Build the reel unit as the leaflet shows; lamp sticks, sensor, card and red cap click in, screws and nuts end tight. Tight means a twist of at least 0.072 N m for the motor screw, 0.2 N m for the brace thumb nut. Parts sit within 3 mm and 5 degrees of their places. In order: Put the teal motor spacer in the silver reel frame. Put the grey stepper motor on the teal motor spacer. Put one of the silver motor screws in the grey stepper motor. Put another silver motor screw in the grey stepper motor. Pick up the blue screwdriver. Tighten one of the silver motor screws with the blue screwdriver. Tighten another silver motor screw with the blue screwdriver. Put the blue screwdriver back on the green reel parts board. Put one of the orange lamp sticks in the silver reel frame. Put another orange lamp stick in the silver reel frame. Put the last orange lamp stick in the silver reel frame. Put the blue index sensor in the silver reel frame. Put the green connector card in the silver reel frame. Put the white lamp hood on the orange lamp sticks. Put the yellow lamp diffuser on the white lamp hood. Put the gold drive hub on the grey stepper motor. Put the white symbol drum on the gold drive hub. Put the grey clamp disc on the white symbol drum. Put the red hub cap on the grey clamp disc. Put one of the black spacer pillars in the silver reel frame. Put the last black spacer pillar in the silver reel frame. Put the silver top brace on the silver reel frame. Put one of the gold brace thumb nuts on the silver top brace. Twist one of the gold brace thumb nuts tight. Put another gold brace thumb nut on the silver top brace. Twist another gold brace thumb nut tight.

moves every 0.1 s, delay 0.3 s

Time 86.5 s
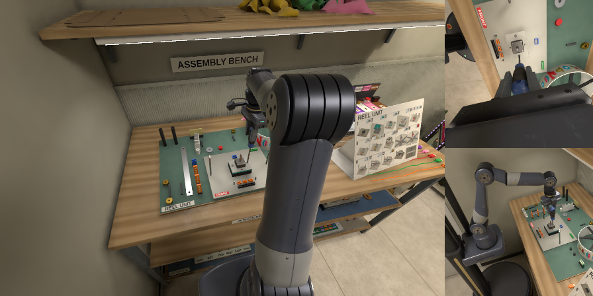C544 R531618388499600501465499594031e532535307

R500502499
hold
hold
hold
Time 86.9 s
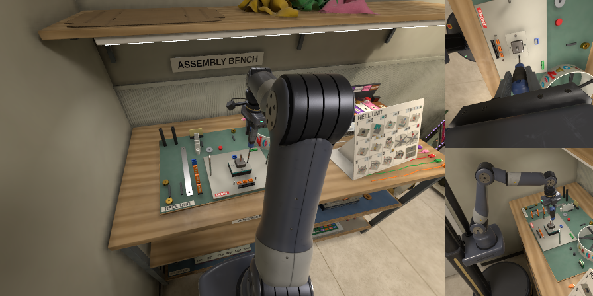C544 R531618388499600500465499594031e532536307

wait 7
R501503500
hold
hold
R500504500500504500500
R501504500500511501500
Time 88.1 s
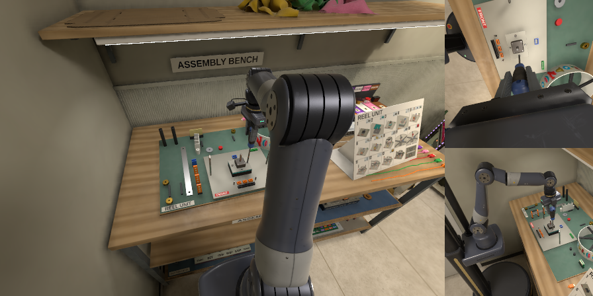C544 R531618388499600501465499594031e532536307

R501504500500516501500
R501504498501518501500
R500504498501518500500
R500504500500518500500
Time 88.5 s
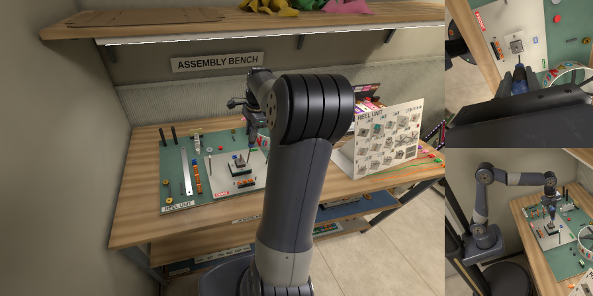C544 R531618388498600501472499596031e533536307

R500504501499518500500
R501504500500518501500
R501504500500518501500
R500503500500518500500
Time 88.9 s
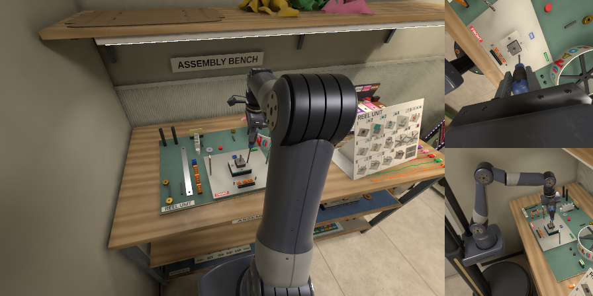C544 R531618389498600502501498600031e533535307

R500504499500518500500
R501504498501518501500
R501503499500513501500
R500503500499504500500
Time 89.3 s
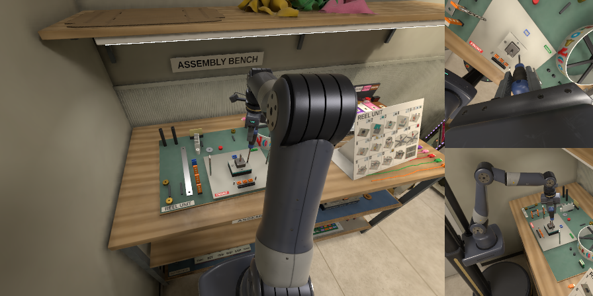C544 R531618389499600503527498596031e532535306

R500502500499498500500
R500502499500496500500
R500502499500496500500
hold
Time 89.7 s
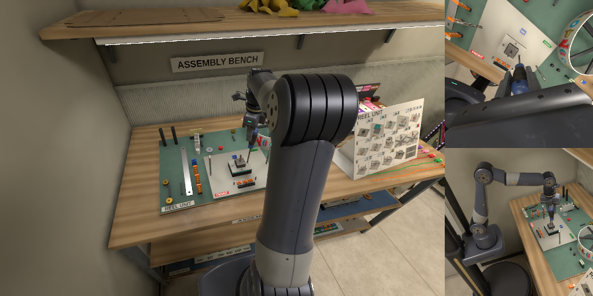C544 R531618389499600503540497592031e532535306

hold
R500503499
hold
hold
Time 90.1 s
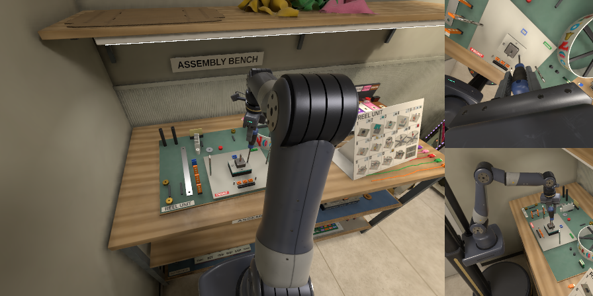C544 R531618388499600503536497593031e532535306

R500500499500496500500
R502500499500493501500
R502498498500493501500
R500496499500495500500
R499495500499496499500
R499495500499496499500
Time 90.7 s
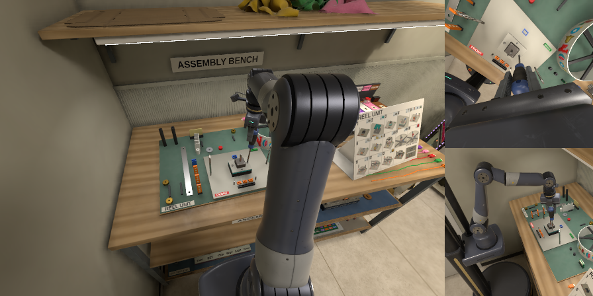C544 R531618388498600503531497595031e533535306

R501497499500493500500
R501499498501488500500
R500500499500483499500
R500500499500479499500
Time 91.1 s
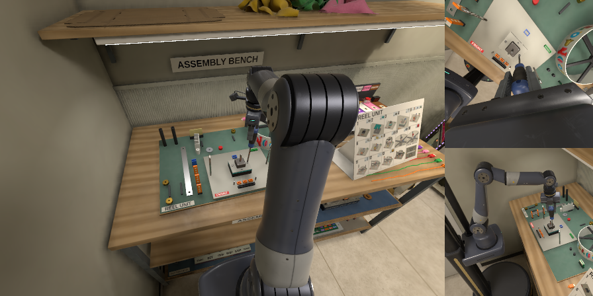C544 R531616388499600502523498597031e532535306

R500501498500474499500
R501501498500470499500
R499501499499468498500
R499501499499470498500
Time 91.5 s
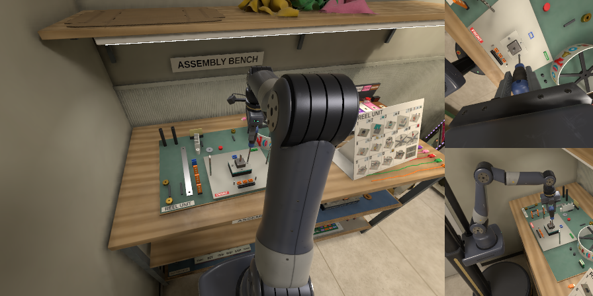C544 R531617388499600502496498600031e532535305

R500501498500473499500
R501500498500478500500
R501500498500483500500
R499500500499488499500
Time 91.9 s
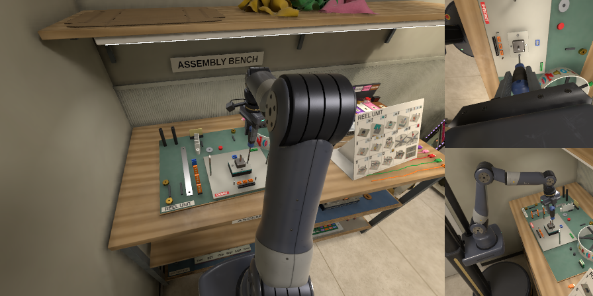C544 R531617388501600501452500588031e532535306

R499500500499493499500
R500500499500496500500
hold
R501499498
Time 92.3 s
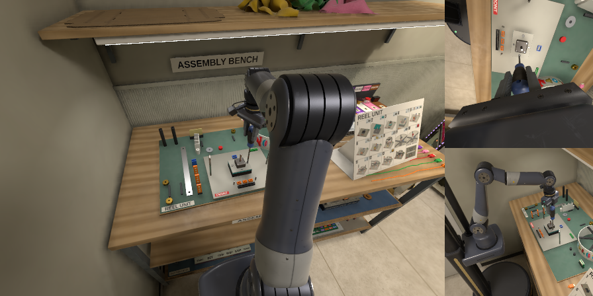C544 R531618387501600501434500575031e532535306

hold
hold
hold
R500501499
R500502499
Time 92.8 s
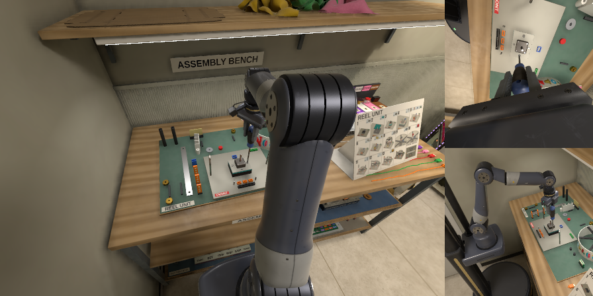C544 R531618387501600501431500573031e532535306

R501503499
R501504500499500500500
hold
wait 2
R498504501499523499500
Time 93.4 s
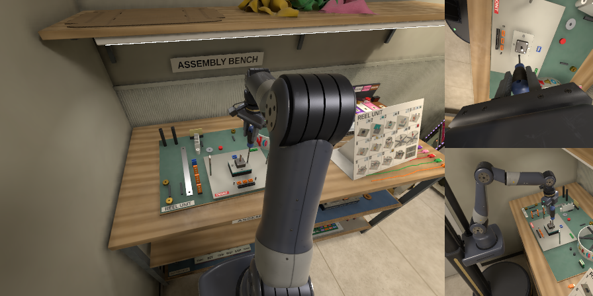C544 R531618388501600501431500573031e532535306

R499505503499547500500
R499505503500557500500
R500505503500559500500
R501505504499558500500
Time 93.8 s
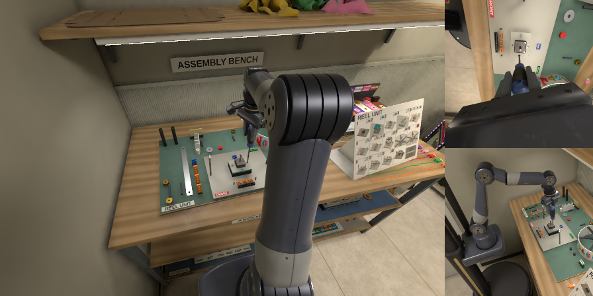C544 R531618388501600500441500581031e532535307

R501505504499555500500
R502505501500541500500
R501505500500528500500
R503505500500522501500
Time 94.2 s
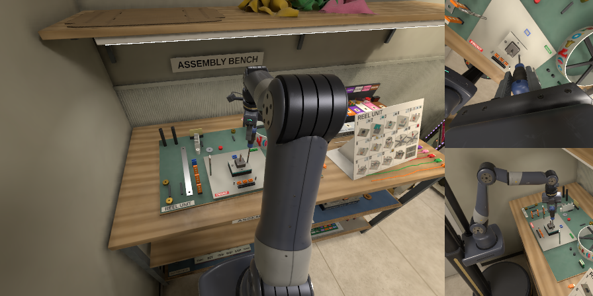C544 R530618390501600499532500595031e532536309

R503505501499519501500
R501505501499519500500
R501505501499522500500
R503505500500535500500
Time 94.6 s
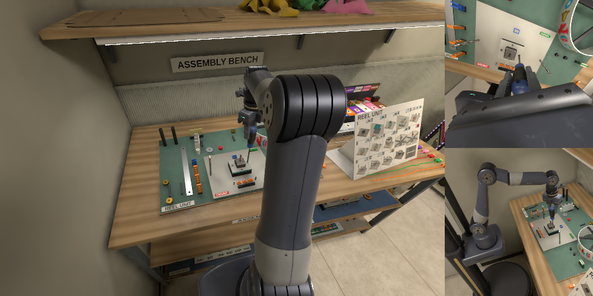C544 R531618391501600499568500573031e532537310

R504505500500550500500
R505505500500557500500
R505505499500558500500
R505505498500558500500
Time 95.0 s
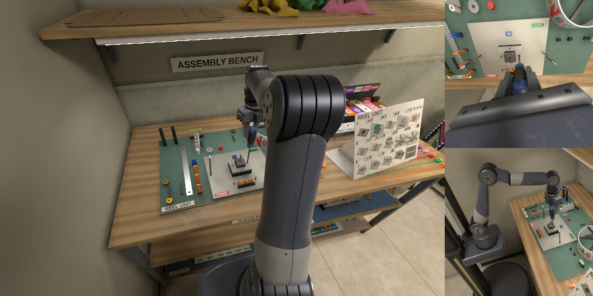C544 R532618391500600499593500538031e532537311

R504505497500558500500
R504505497500559500500
R503505496500555500500
R502505497500542500500
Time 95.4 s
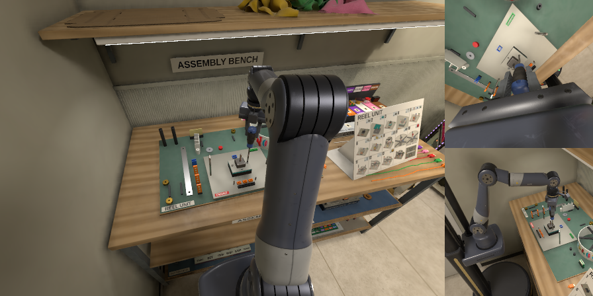C544 R533618391500600499594500465031e533537311

R501505498500528500500
R501505498500521500500
R501505498500520500500
R501505498500520500500
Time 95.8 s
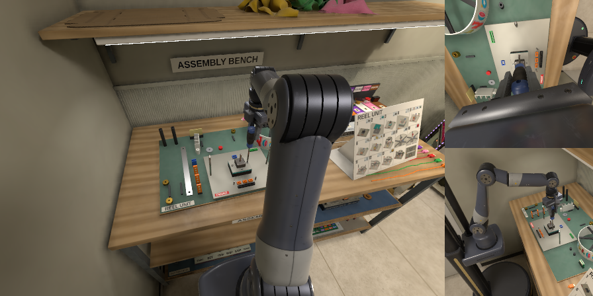C544 R535618390499600499540500408031e533537309

R501505498500522500500
R501505497500535500500
R500505495500549500500
R498505495500556499500
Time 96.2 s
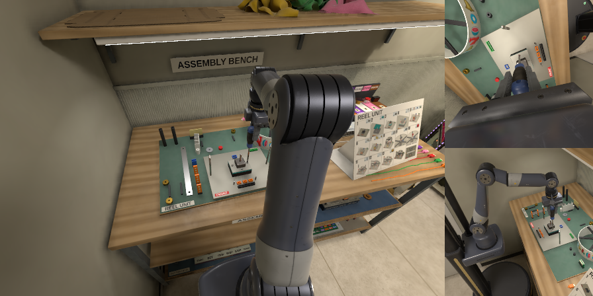C544 R535618389499600500510500401031e533536309

R497505496500554499500
R499504497500534500500
R500503499500511500500
R501502501499500500500
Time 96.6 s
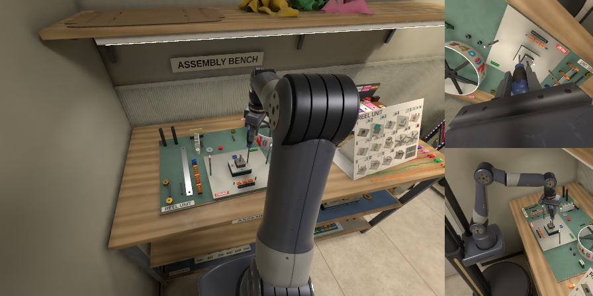C544 R534618388499600501452500412031e533535307

R501500501499498500500
R501499499500497500500
R502498498501493500500
R502498501500475500500
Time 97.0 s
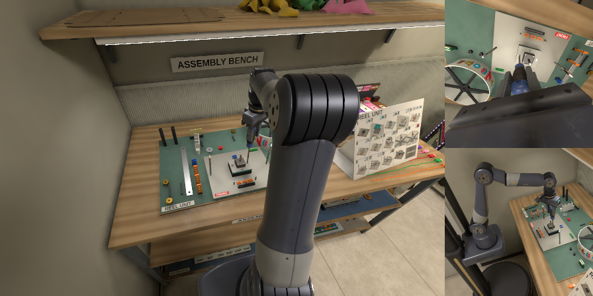C544 R534618387499600500430500429031e533535306

R502499503500455500500
R502500504500445500500
R502499502501444500500
R500499504500444500500
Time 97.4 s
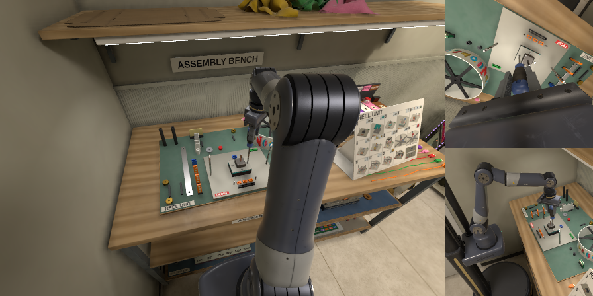C544 R534618388499600500451500413031e533535306

R499499504500444500500
R498500504500444500500
R497500503500443500500
R497499502500444500500
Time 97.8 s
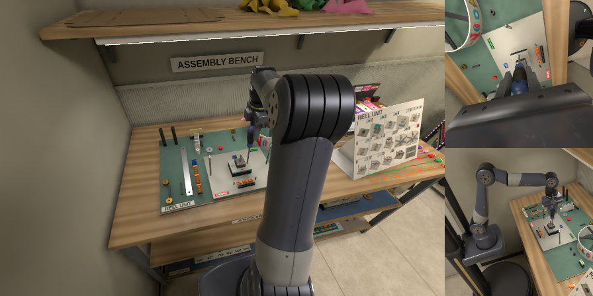C544 R535618390499600500532500405031e533536308

R498499502500443501500
R497500501500444501500
R495500500500443500500
R496499497501444500500
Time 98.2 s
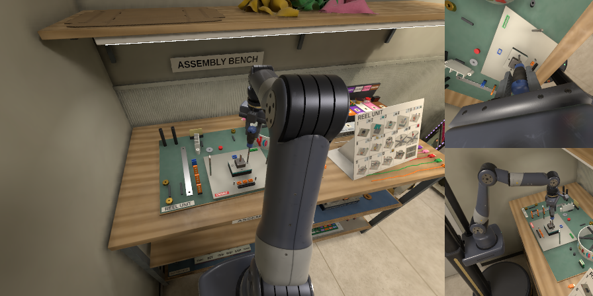C544 R534618391500600499588500452031e533537310

R496499496501443500500
R496499497500444500500
R497499497500443500500
R498499496500443500500
